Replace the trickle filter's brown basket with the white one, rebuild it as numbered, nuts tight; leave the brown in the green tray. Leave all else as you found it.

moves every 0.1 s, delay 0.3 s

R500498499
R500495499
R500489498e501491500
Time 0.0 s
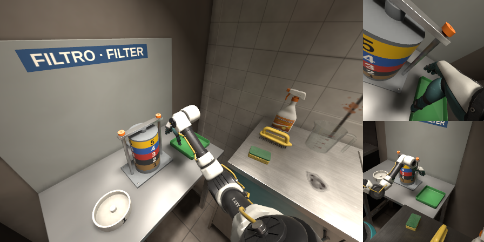C534 R491626397500600500437500578096t515488623i521606624m504606625r487607622l472604602e540615317

R500481498e500483499
R500474499501500500500e499476499
R500472498e499475500
R499475498e499476499
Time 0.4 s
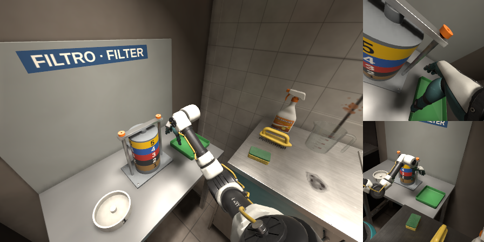C533 R491625398500600500437500578096t515488623i521606624m504606625r487607622l472604602e539614317

R499477499e499476499
R499479499e500477499
R500479499e501478499
R500479498e501478499
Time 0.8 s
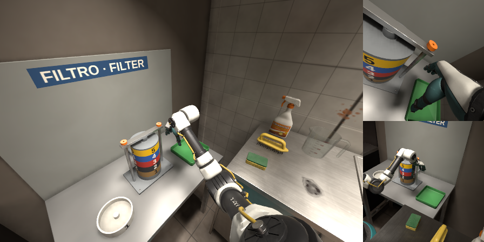C532 R489624400500600500437500578096t515488623i521606624m504606625r487607622l472604602e536614319

R500478498e501477499
R499478498e500477499
R499480499e500478499
R500483499e501479498
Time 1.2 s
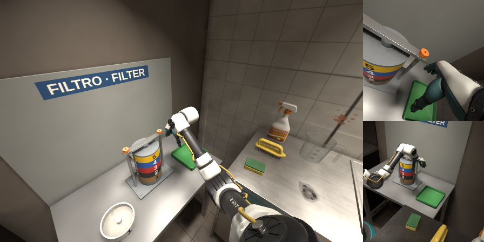C532 R488625401500600500437500578096t515488623i521606624m504606625r487607622l472604602e535614320

R500489499e502485498
hold
R500500498
hold
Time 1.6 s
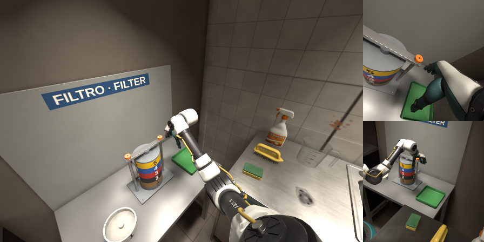C531 R487627402500600500437500578096t515488623i521606624m504606625r487607622l472604602e534615320

hold
hold
R501492498
R503486499
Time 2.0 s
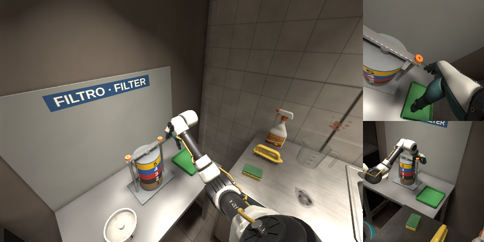C531 R487628402500600500437500578096t515488623i521606624m504606625r487607622l472604602e534615320

R509480502
R516475504
R521475506
R523478507
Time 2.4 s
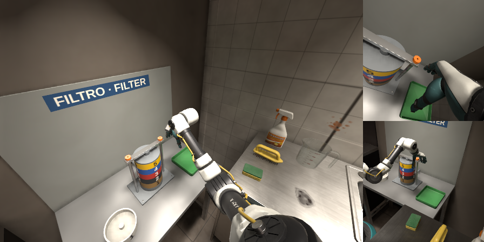C531 R489623403500600500437500578096t515488623i521606624m504606625r487607622l472604602e535613321

R519485505
R512489503
hold
R501496499500501500500
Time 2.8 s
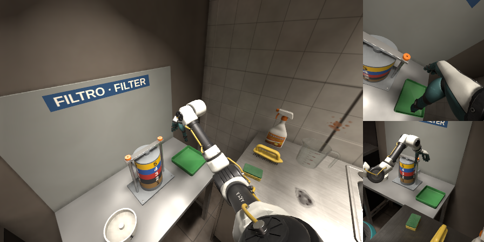C531 R498615406500600500437500578096t515488623i521606624m504606625r487607622l472604602e543607325

hold
hold
hold
hold
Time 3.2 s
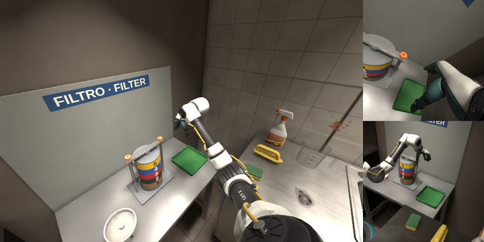C531 R499614406500600500438500578096t515488623i521606624m504606625r487607622l472604602e544606326

R500497498
R499496497
R499496497
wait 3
B499498506
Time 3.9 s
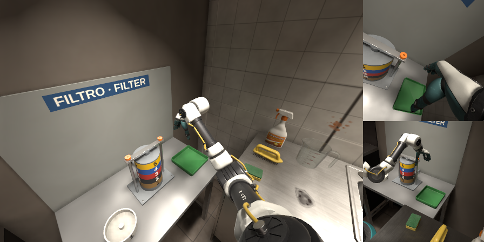C531 R499614406500600500438500578096t515488623i521606624m504606625r487607622l472604602e544606326

B496492518
B493485534
B491478549
B489473560
B488470567
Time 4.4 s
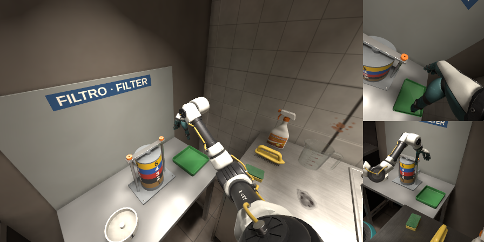C531 R500613406500600500438500578096t515488623i521606624m504606625r487607622l472604602e545606327

B488469570
B488469568
B489472562
B491477551
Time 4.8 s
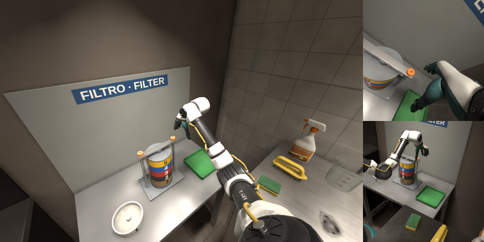C531 R500614406500600500438500578096t515488623i521606624m504606625r487607622l472604602e543606328

B493483539
B496490523
hold
hold
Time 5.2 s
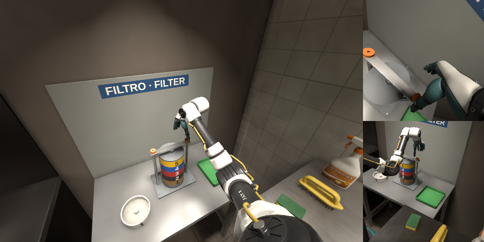C531 R499614406500600500438500578096t515488623i521606624m504606625r487607622l472604602e542606326

hold
hold
hold
hold
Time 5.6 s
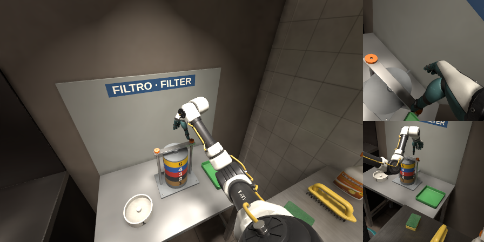C531 R499613406500600500438500578096t515488623i521606624m504606625r487607622l472604602e544606325

hold
hold
hold
R499498498
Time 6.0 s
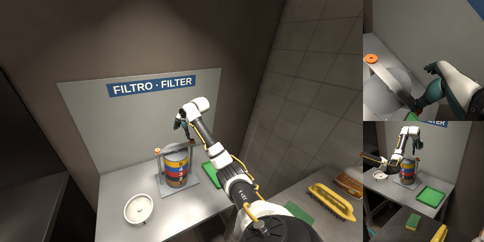C531 R499614406500600500438500578096t515488623i521606624m504606625r487607622l472604602e544606326

Ri498500500m500487500r500495501
Ri496500500m500461491r500472499l501485506
R501498499i495500500m501444468r501440477l505454502
Rm502455454r502443452l507438477
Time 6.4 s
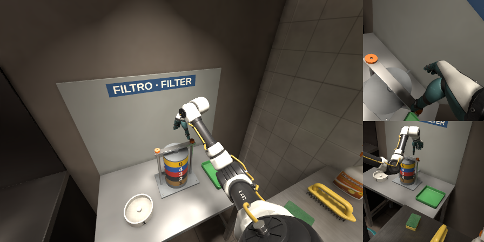C531 R499614406500600500438500578096t515488623i521606624m504606625r487607622l472604602e544606326

Ri498500500m502479461r505469448l506455454
Rr502494470l504484459
Rr500500490l500499480
Rr500500498l501500497
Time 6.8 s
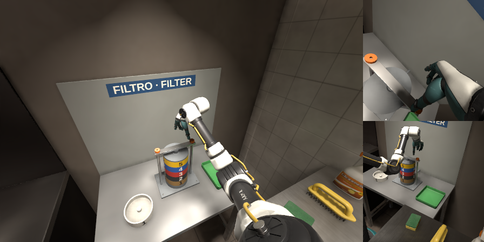C531 R499614406500600500438500578072t515488623i516604624m505545586r490542586l477545592e544606326

R500496498500501500500t500509501i500491501r500500498l501500497
R500493498500503500500t500512501i500489501
R501490498500506500500t500514501i500486501
R503488497500510500500t500512500i500487500
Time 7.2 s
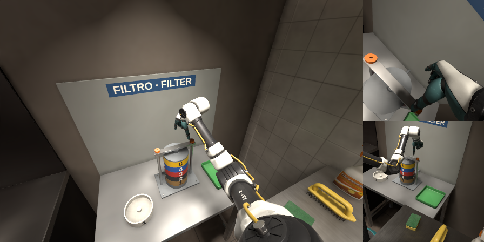C531 R499614406500600500438500578071t515488623i515605624m506544575r490540567l479538562e544606326

R506488496500513500500t500513500i500487500
R508488495501516500500t500513500i500488500
R511490494500518499500t500512500i500495500
R514492493500518500500t500503500i500495500
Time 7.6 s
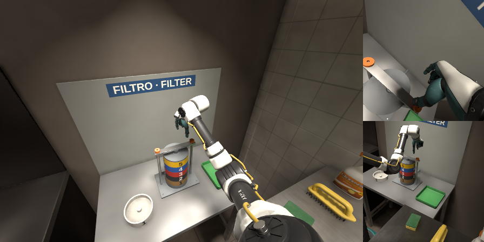C531 R500610406500600500447500585044t515505624i515586625m506544575r490540566l479539559e543606326

R517496493500518500500t500502500i500496500
R519502493500518499500t500502500
R516506493500518499500t501510499i501490499m500500499
R512509494500518500500t500501500i500499500
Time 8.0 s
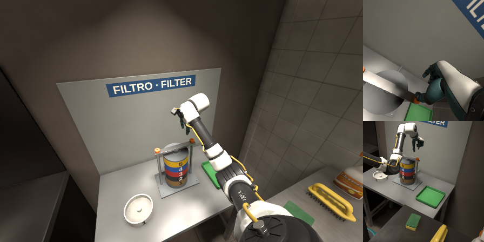C531 R506607404500600500470499596029t515516624i515577625m506544575r490540566l479539559e546607324

R508511495500517500500t499499500
R505512496500515500500t499497500
R503511497500513499500
R502510498500508499500m500500501
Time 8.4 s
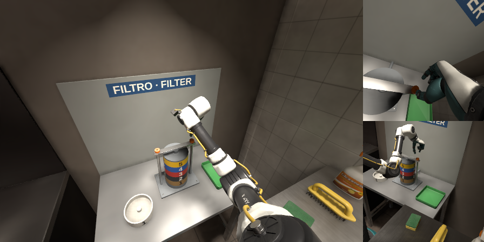C531 R512611402500600500497500600021t516521624i516572625m506544574r490540566l479539559e547610322

R500509499500504500500
hold
hold
hold
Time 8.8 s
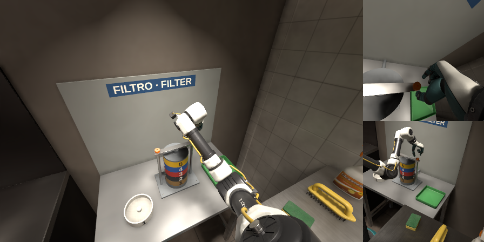C531 R514616401500600500513500599024t515519624i516574625m506544574r490540566l479539559e544614319

hold
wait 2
R500504499
R501510499
R501512499
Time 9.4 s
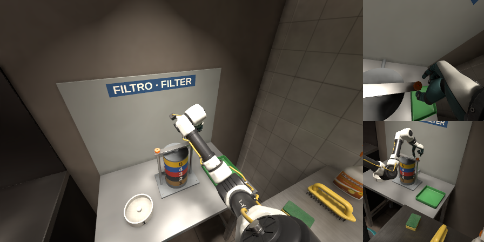C531 R514617401500600500514500599024t515519624i516574625m506544575r490540566l479539559e544614319

R500510499t500506500i499495500
R500506498t500512500i500489500
R499502498i500488500
R499499499t500501500i500498500
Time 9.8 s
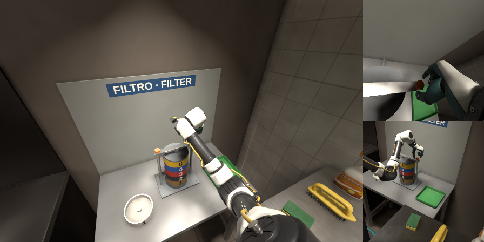C531 R514622401500600500513500599023t515520624i515573625m506544575r490540566l479539559e545615317

Rt501506498i501493498m500500498r500500499l500500499
Rt502514496i502486495m500500497r500500497l500500497
Rt502519494i503482494m500500497l501500497
Rm500500497r500500497
Rt503519494i503482494m500500497r500500497l501501497
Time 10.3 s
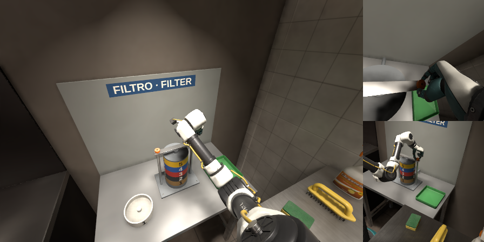C531 R514623401500600500513500599011t515528624i515564625m507544572r490540564l479539558e545616317

Rm500500497
Rm500500497r500500497l500500498
Rm500500497r500500497l500500498
hold
Rm500500497r499501498l500501498
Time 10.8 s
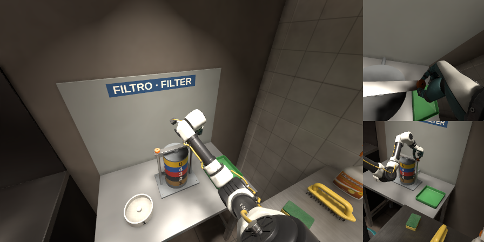C531 R514623401500600500513500599010t515529624i516564625m507544568r491540560l479540554e545616317

hold
R499498499500495500500
R499498499500485500500m500501498r500501499l500501499
R499498499500474500500
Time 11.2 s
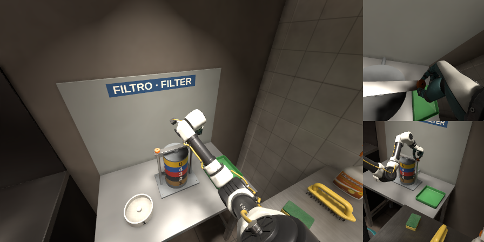C531 R514623401500600500513500599010t515529624i516564625m507544565r490541557l479540552e545616317

R499498499500465500500
R499498499500460500500r500502499l500501500
R499498498500459500500
R498498498500459501500
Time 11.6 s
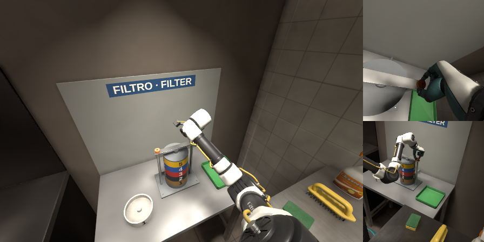C531 R514623402501600500478500598011t516529624i516564625m507545563r490542556l478541551e559610317

R498498498499458501500
R499498499499458501500
R499498498500459500500
R499498498500462500500
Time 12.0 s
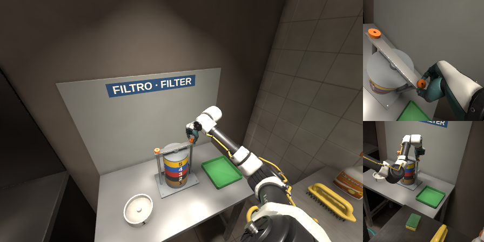C531 R513623401501600500426500568010t516529624i516565625m507545563r490543556l478542551e569599320

R499498498500468500500
R499498498500478500500
R499498498500490500500
hold
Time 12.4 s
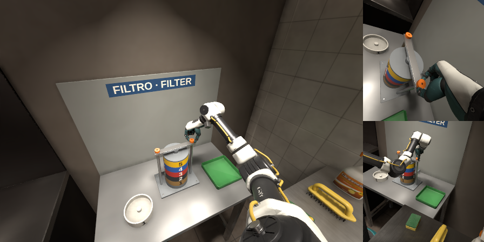C531 R514623401500600500402500520010t516529624i516564625m507545563r490543556l478542551e560597326

hold
hold
Rt500518495
hold
hold
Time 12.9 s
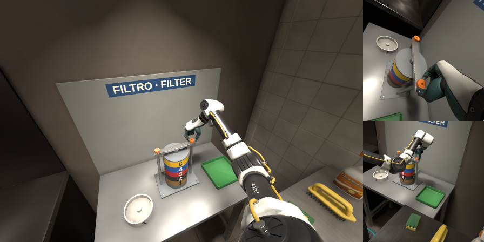C531 R513623401500600500401500511010t516529624i516564625m507545563r490543556l478542551e557596328

R501498497t500510498i501491498
R502498497t501500500i500501500
R503497497t501498500i500502500
R504497497t501496500i501503500
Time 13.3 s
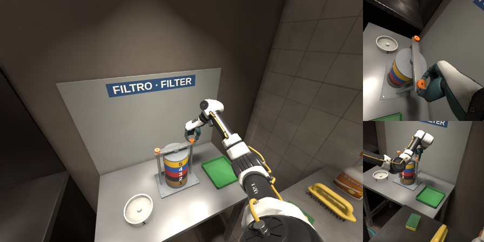C531 R514623401500600500401500511011t515529624i516564625m507545563r490543556l478542551e557596328

R505497497t500489500i500509500m500499503r500499502l500499501
R505497497i500510499m500499507r500497503l501498505
R504497497t499493500i500509499m500498507r500499505l500499503
R503497498t499497500i500503500m499500506r500499503l501499505
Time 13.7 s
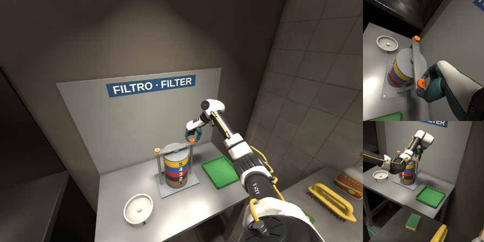C531 R515622401500600500401500511019t516524624i516572626m507545564r490543556l478542551e559596327

R503498498i500499500m499500505l501499504
R503498496r500500502
R507498489i500498500m500500502r500500502l500500502
R512498482r500500502l500500502
